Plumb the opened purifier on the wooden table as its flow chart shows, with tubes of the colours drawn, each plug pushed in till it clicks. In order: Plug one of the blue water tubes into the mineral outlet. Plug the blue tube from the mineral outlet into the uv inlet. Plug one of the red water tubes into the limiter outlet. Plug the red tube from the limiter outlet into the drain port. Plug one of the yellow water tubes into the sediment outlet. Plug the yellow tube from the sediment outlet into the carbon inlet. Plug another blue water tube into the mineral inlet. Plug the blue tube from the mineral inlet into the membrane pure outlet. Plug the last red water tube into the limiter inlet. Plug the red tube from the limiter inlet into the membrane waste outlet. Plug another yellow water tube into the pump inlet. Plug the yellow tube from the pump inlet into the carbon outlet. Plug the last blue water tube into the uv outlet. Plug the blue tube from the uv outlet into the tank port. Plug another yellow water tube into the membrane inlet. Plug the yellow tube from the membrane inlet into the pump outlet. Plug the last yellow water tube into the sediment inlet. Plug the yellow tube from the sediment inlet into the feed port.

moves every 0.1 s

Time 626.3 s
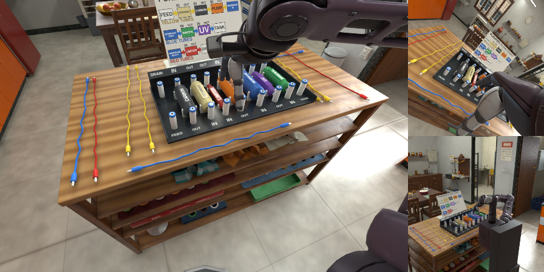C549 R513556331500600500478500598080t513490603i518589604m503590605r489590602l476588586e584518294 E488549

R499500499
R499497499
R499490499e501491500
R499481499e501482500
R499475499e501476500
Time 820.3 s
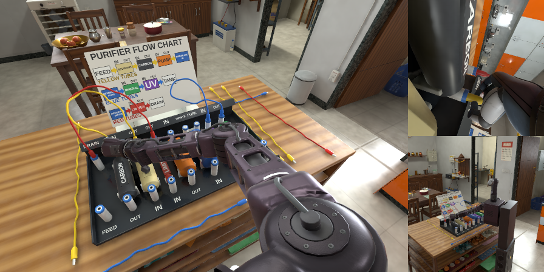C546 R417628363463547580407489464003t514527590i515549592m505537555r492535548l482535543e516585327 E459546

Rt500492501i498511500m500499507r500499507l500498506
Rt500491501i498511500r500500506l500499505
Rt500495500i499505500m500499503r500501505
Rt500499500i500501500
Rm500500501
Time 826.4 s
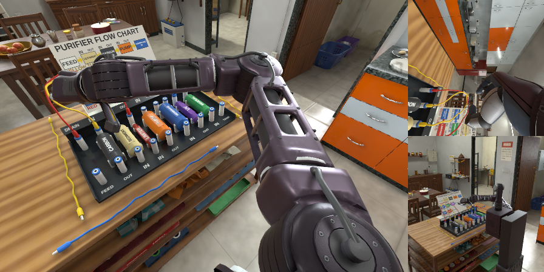C546 R423565344468566568405475480016t514520591i514559591m505536563r492534556l482532550e524547336 E459546

R492512487489503502500e493502500
R488519482484505503500e487500499
R485524476479506504500e484501499
R484528471475508504500e480503498
R483531465471510504500e476506497
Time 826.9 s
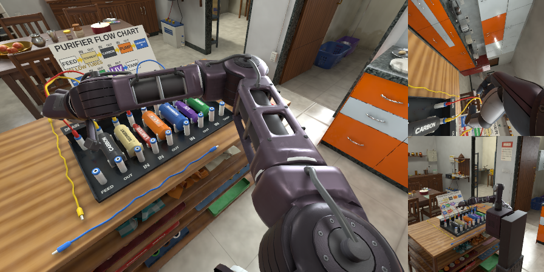C546 R418576334469582548406466498016t514520591i514559591m505536563r492534556l482532550e517548335 E459546

R482534461469512504500e474508496
R483535459468515504500e473507495
R484535458468516503500e472506494
R486534458468517503500e473506493
R488532460470518502500e473508491
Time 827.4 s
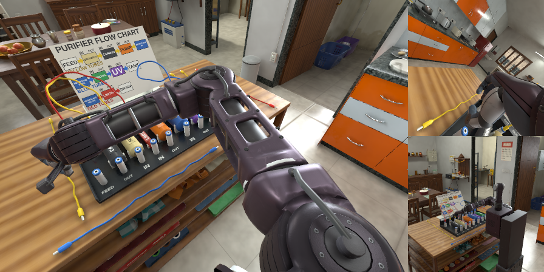C546 R409595312471596504413472541016t514520591i514559591m505536563r492534556l482532550e502552332 E459546

R491528463472518501500e474506490
R493525465475517501500e478505491
R494522470479516501500e480505491
R496518475483514500500e482505491
R497514481486511500500e488502494
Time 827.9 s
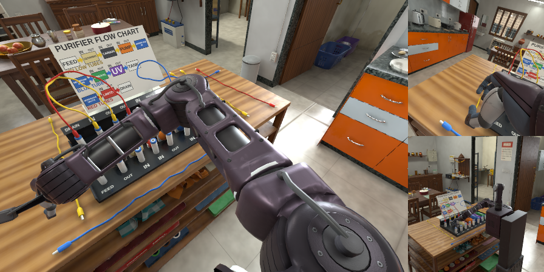C546 R405607295466590473431495572016t514520591i514559591m505536563r492534556l482532550e491555328 E459546

R498509487491507500500e491502495
R499505492495504500500e496501498
hold
hold
hold
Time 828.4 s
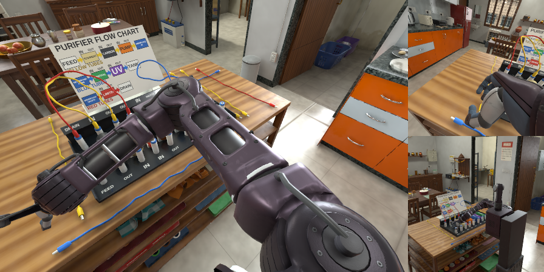C546 R405610291464587468436502577016t514520591i514559591m505536563r492534556l482532550e489555326 E459546

hold
Re501506500
Re505520501
Re508535500
Re509543497
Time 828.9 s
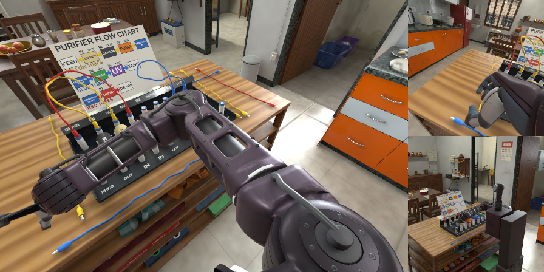C546 R405610291464587468436502577016t514520591i514559591m505536563r492534556l482532550e491562327 E459546

Re508542494
Re507541491
Re505541487
Re504540484
Re502531485
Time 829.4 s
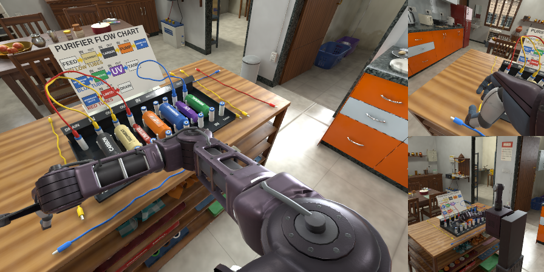C546 R405610291464587467436502577016t514520591i514559591m505536563r492534556l482532550e494584321 E459546

hold
hold
hold
R500505498
R500513498e502501501
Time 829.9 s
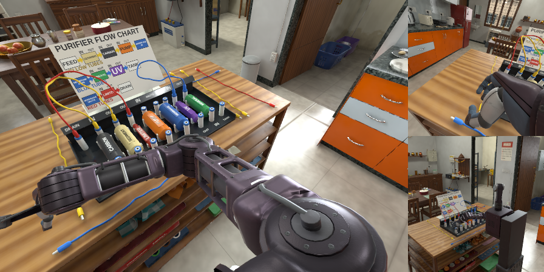C546 R405611291464587468436502577016t514520591i514559591m505536563r492534556l482532550e494588319 E459546

R500525498e503499502
R500535499e505505499
R501546499500501500500e507516493
R501551498
R500548497
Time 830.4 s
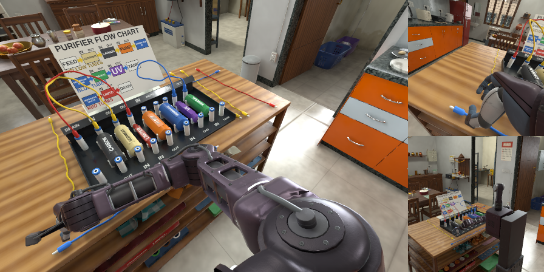C546 R405633291464587468437502578016t514520591i514559591m505536563r492534556l482532550e497593317 E459546

R500542497
R501529498
R501517499
R500507499
hold
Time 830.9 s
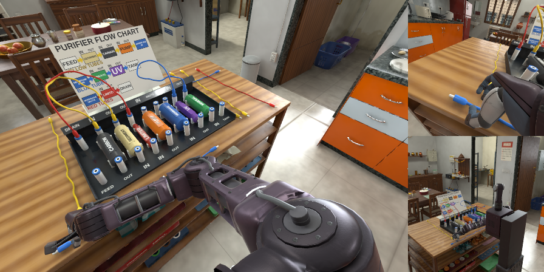C546 R405644291463587468437502578016t514520591i514559591m505536563r492534556l482532550e499600313 E459546

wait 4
R500499500
hold
hold
hold
R495504496500500501500
R491509493499500502500
R487512490498500503500
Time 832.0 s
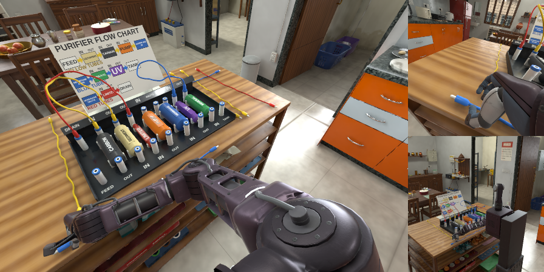C546 R403646290462587467437501577016t514520591i514559591m505536563r492534556l482532550e498601311 E459546

R487514489497499503500
R489514490498499503500
R493512493499500502500
R496509496
R497506497
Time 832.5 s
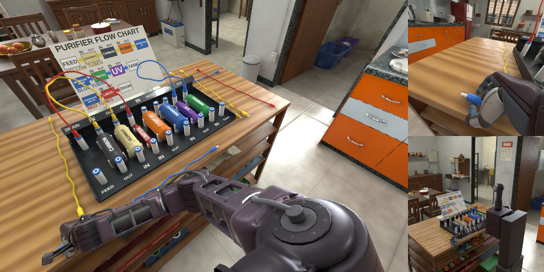C546 R398652286459584465436501577016t514520591i514559591m505536562r492534556l482532550e495605306 E459546

R499504498
hold
Rt501505500i501495500
hold
Ri501495500
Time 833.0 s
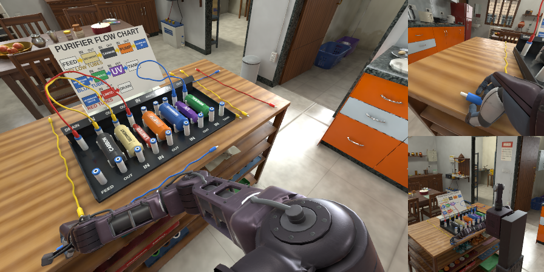C546 R398652286459584465436501577011t514523591i515556592m505536561r492534555l482532550e494605305 E459546

Ri500495500
Ri500495500
Rt500502499i500495500
Rt500503499i501495500
Rt500499500i500499500
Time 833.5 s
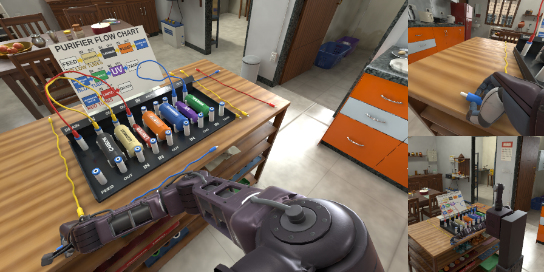C546 R398652286459584465436501577005t515525591i515550592m505536561r492534555l482532550e494605305 E459546

Rt501507497i502492496m499500500r500500499l500500499
Rt502516492i503485490m500500498r500500497l500500498
Rt503522488i504481486m500500497
R500498499l501500498
R500494499i503483488m500500497r500500498l501501498
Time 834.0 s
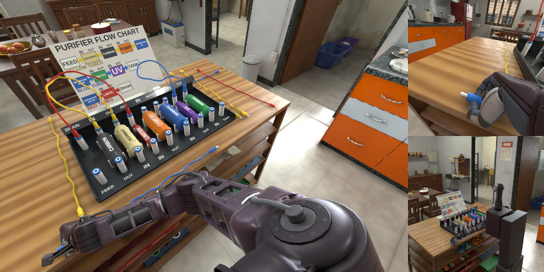C546 R398652286459584465436502577003t515526590i516547590m505536558r492534553l482533548e495605305 E459546

R501487501r500500498
R503481502m500500497r500500498l500500498
R503480502m500500498r500500498l500500498
R503483501e501491510
R502490500t503520488m500501498r500500498l500500498e500494507
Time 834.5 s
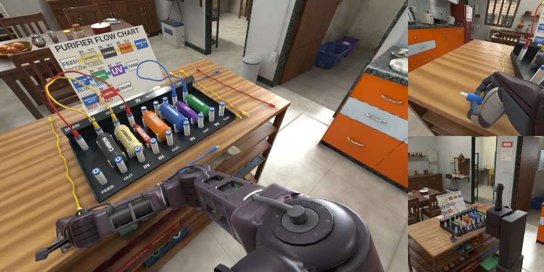C546 R399644287459584465436501577002t514527590i516547591m505536555r492534550l482533545e496602309 E459546

hold
hold
Rr500501498l500501499
hold
Re504509492
Re507518484
